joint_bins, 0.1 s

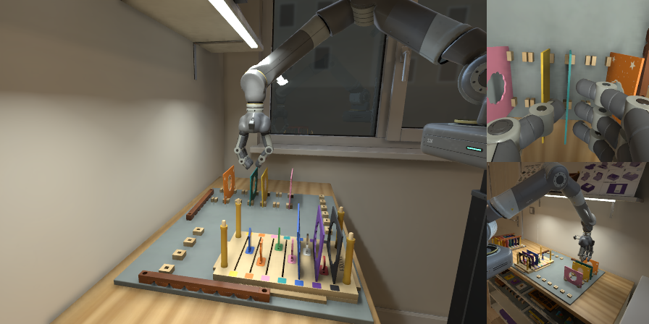R joints 52 48 30 88 -44 60 -15, 583 -326 160, 0 0 -100, 97 -24 0, 12, tips 0 -16 176, 30 18 178, 0 19 178, -30 18 178. Torso joints 834. Base. Camera 652 612 361, -3 -98 -21, -100 3 1

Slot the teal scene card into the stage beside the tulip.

128 128 128 128 128 128 128 20 128 128 128 128 128 128 128 128 128 128 128 128 128 128 128 128
